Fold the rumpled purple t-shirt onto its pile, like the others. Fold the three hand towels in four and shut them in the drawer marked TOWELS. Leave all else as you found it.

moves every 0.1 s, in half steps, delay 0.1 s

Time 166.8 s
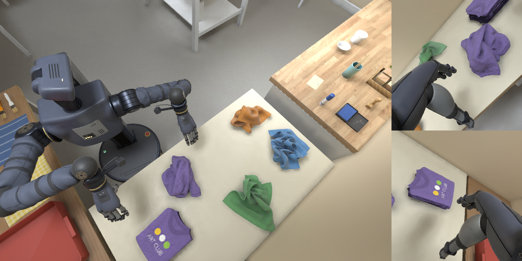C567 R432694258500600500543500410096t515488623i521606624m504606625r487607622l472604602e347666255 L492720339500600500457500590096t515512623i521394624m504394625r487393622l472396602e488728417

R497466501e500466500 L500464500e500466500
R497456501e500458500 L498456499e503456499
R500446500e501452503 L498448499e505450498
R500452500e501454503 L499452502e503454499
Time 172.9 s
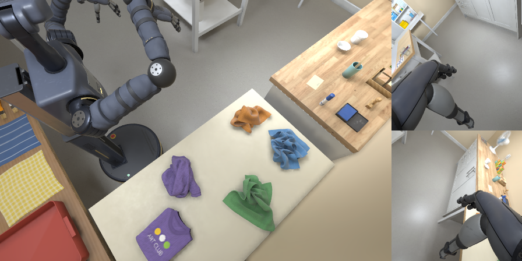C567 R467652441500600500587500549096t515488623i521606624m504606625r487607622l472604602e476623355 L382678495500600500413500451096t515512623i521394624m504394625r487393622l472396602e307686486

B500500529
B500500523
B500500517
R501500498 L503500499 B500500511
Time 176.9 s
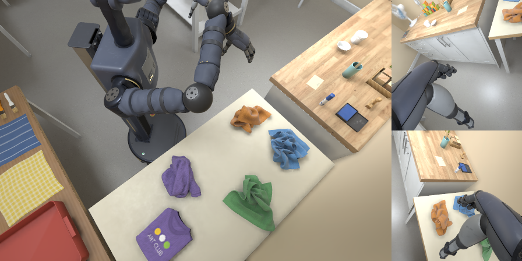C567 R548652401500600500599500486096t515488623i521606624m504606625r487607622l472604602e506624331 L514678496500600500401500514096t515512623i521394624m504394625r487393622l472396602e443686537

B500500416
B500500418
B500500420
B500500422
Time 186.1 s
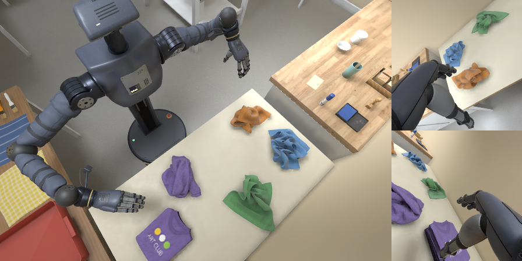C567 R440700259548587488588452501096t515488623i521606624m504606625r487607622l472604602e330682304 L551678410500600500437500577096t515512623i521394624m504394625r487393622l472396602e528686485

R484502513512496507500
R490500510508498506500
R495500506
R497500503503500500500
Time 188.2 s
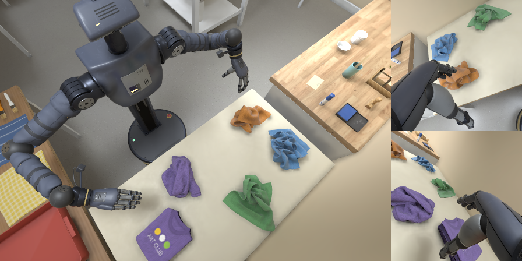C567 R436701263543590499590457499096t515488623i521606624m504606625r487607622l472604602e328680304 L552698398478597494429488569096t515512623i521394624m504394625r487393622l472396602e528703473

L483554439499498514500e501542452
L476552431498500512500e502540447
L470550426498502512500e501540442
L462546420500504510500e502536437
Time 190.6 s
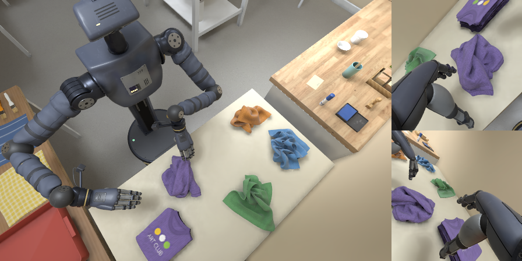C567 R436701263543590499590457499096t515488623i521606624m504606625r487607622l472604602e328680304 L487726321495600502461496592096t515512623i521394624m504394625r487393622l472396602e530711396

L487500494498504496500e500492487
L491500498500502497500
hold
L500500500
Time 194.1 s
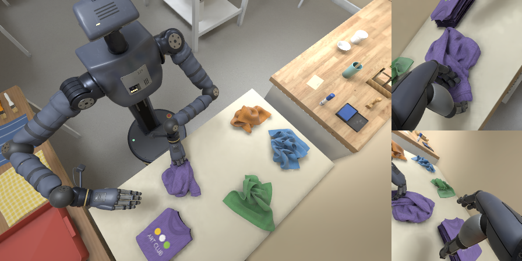C567 R436701263543590499590457499096t515488623i521606624m504606625r487607622l472604602e328680304 L479752315500600500476500597040t515481624i521426626m504426625r488425622l472423609e526716400

L500514500m500499500
L500500500500500500500
Li500499500
Lm500499501
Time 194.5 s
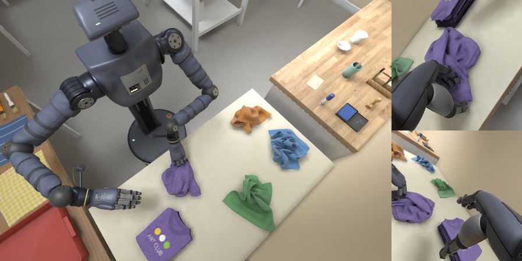C567 R436701263543590499590457499096t515488623i521606624m504606625r487607622l472604602e328680304 L479752315500600499476502597040t515481625i521426625m504426625r488425622l472423609e526717400

Lm500499501
hold
Li500499500
L500502500502500501500
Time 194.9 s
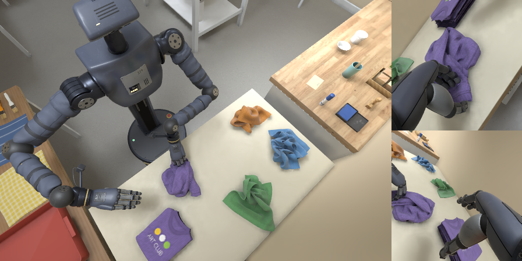C567 R436701263543590499590457499096t515488623i521606624m504606625r487607622l472604602e328680304 L479752315500600499476501597040t515481625i521426625m504426625r488425622l472423609e526717400

L500504500
L502506501m500498501
hold
L499506502
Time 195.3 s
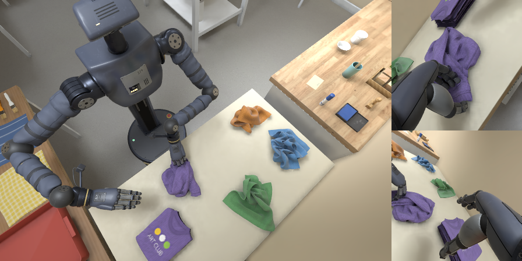C567 R436701263543590499590457499096t515488623i521606624m504606625r487607622l472604602e328680304 L479752315500600499476501597040t515481625i521426625m504426625r488425622l472423609e526717400

L500508500
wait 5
Lt500498500i500501500m500500501r500502500l500502500
Lt500495500i500504500m500504501r500505500l500505500
Lt500495500i500504500m500504500r500505500
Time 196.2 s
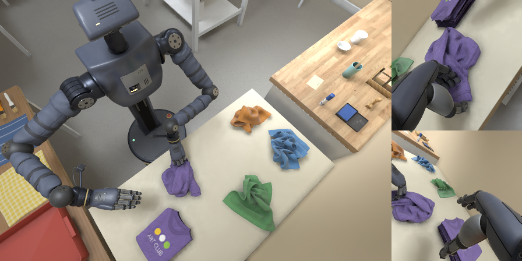C567 R436701263543590499590457499096t515488623i521606624m504606625r487607622l472604602e328680304 L479752315500600498476502597039t515480625i521426625m504427625r488426622l472424609e526717400

L500508503t500495500i500504500m500505500r500505500l500505500
Lt500495500i500504500m500505500r500505500l500505500
Lt500495500i500504500r500505500l500505500
L500508503t500495500i500504500m500504501r500505500l500505500
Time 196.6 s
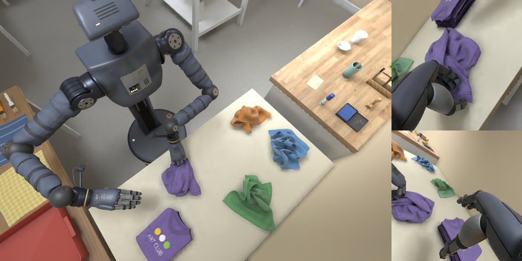C567 R436701263543590499590457499096t515488623i521606624m504606625r487607622l472604602e328680304 L479752315500600498476502597027t515474625i521431625m504432625r488433622l472431609e526717400

Lt500495500i500504500m500504501r500505500l500505500
Lt500495500i500504500m500504501r500505500l500505500
L500510503t500495499i500505500m500504500r500505500l500505500
Lt500495499i500505500m500504500r500505500l500506500
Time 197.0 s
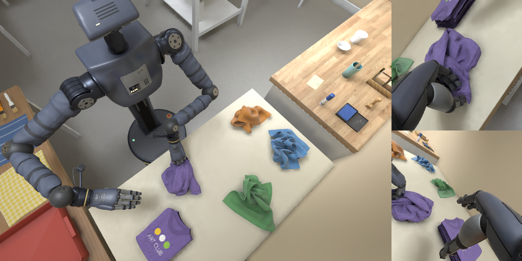C567 R436701263543590499590457499096t515488623i521606624m504606625r487607622l472604602e328680304 L479752315500600498476502597017t515468625i521436625m504437625r488439622l472438609e526717400

L499508504t500495500i500505500m500504501r500506500l501506500
Li500505500m500503501r500506500l501506500
Lt500496500i500506500m500504501r500506500l500506500
Lt500494500i500506500m500504501r500506500l500505500
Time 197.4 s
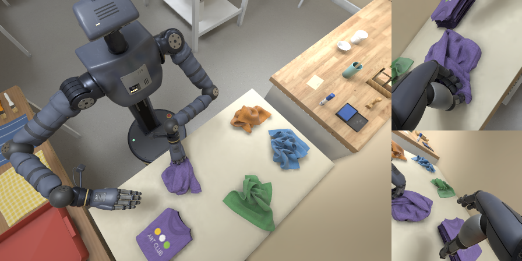C567 R436701263543590499590457499096t515488623i521606624m504606625r487607622l472604602e328680304 L479752315500600498476502597008t515464625i521440626m504442625r487445622l473445609e526717400

L500510503t500494499i500507499m500505500r500506500l500505500
Lt500492499i500508499m500505500r500505499
Lt500494499i500505499m500501500r500501499l501500500
L499508504t502480493i499512496m500504498r500500499
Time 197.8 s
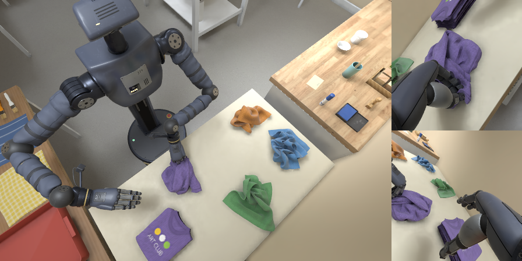C567 R436701263543590499590457499096t515488623i521606624m504606625r487607622l472604602e328680304 L479752315500600498476502597003t515463626i521444627m504446626r487452622l472451609e526717400

Lt503466485i498519492m501508496r500501500l500500499
Lt505460479i498523489m501511495l500501500
Lt505463480r500501500
hold
hold
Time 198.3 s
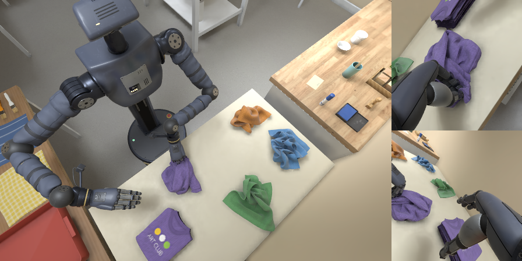C567 R436701263543590499590457499096t515488623i521606624m504606625r487607622l472604602e328680304 L479752315500600499476501597000t516458625i521444627m504446625r487453621l473450609e526717400

hold
hold
L500510500i498523489
hold
L499508502
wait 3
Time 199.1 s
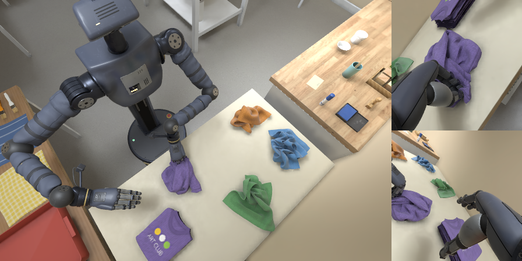C567 R436701263543590499590457499096t515488623i521606624m504606625r487607622l472604602e328680304 L479752315500600499476501597000t516458625i521444626m504446625r487453621l473451609e526717400

hold
L502508501
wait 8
L503492500
L503484500503500500500
L504472498503500500500
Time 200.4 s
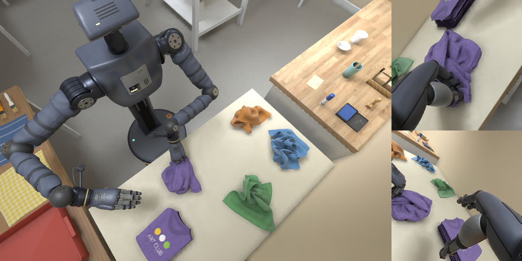C567 R436701263543590499590457499096t515488623i521606624m504606625r487607622l472604602e328680304 L479751315500600499476501597000t516458625i521444626m504446626r487453621l473451609e526717400

L507460498
L508452496498502499500
L510454498496502499500
L513456497493502499500
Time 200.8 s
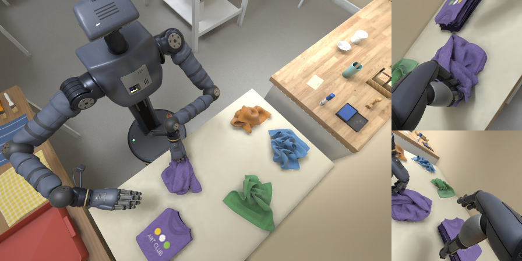C567 R436701263543590499590457499096t515488623i521606624m504606625r487607622l472604602e328680304 L480744315500600500476500597000t516458625i521444626m504446626r487453621l473451609e527714397

L513456497493504499500
L515456497493504499500
L515458497493504499500e521478499
L517458495493504499500
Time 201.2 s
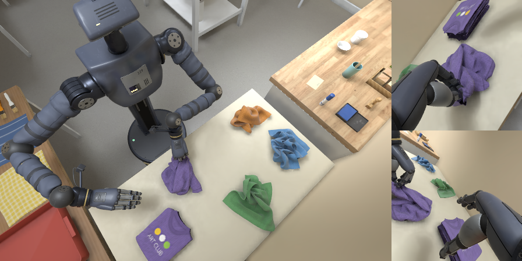C567 R436701263543590499590457499096t515488623i521606624m504606625r487607622l472604602e328680304 L483734314501600495479505598000t516458625i521444626m504446626r487453621l473451609e530711397

L519458495493504496500
L519460495493504496500
L519460495493504499500
L519464495493504499500
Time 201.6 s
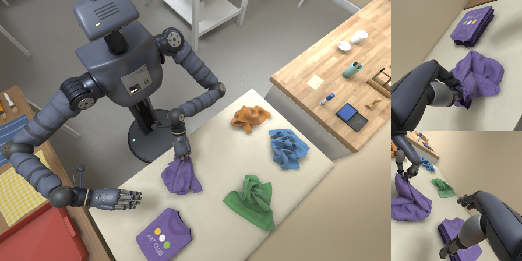C567 R436701263543590499590457499096t515488623i521606624m504606625r487607622l472604602e328680304 L487725313503599489482511598000t516458625i521444626m504446626r487453621l473451609e535707397

L519470495
L515476497496502499500
L510484498
L506490499
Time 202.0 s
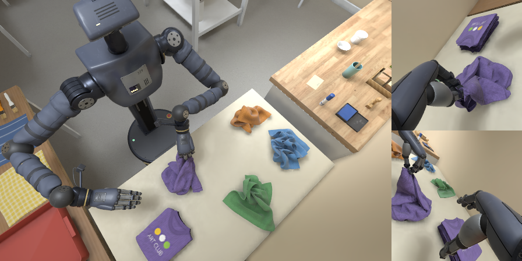C567 R436701263543590499590457499096t515488623i521606624m504606625r487607622l472604602e328680304 L491718312503599485484515598000t516458625i521444626m504446626r487453621l473451609e537704398

hold
L500500500
hold
L501498498497500500500
L507486495494500501500
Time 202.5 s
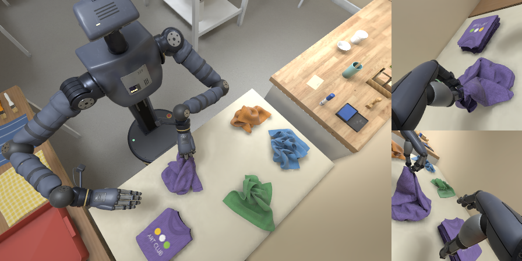C567 R436701263543590499590457499096t515488623i521606624m504606625r487607622l472604602e328680304 L492717311503599484484516597000t516458625i521444626m504446626r487453621l473451609e538703398

L514470493493500499500
L522456489488500498500
L527448486485500496500
L527444486484500497500t504464480
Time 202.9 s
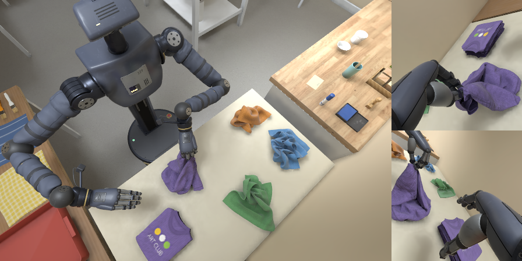C567 R436701263543590499590457499096t515488623i521606624m504606625r487607622l472604602e328680304 L494711309503598479484522596000t516458625i521444626m504446626r487453621l473451609e539702399

L527440486484500497500e517474504
L526442487484500497500
L526440487484500497500
L524442489486500499500
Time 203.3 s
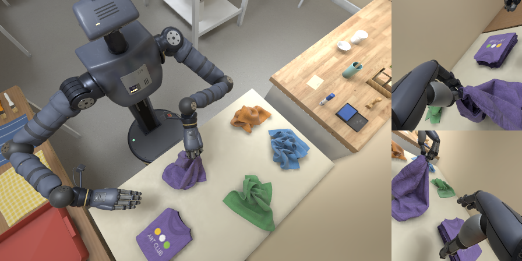C567 R436701263543590499590457499096t515488623i521606624m504606625r487607622l472604602e328679304 L500699306505594467485533593000t516458625i521444626m504446626r487453621l473451609e543697399

L524440489484500497500
L524440489484500497500
L523440491484500497500
L522440492484500497500
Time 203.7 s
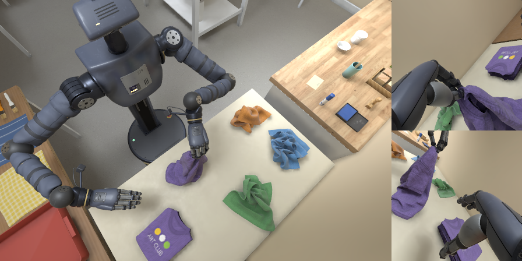C567 R436701263543590499590457499096t515488623i521606624m504606625r487607622l472604602e328679304 L506686303507590457486544589000t516458624i521444626m504446626r487453621l473451609e545693399

L522440492484500497500
L522438492484500497500
L522440495486500499500e512476502
L521440494486500499500e512476502
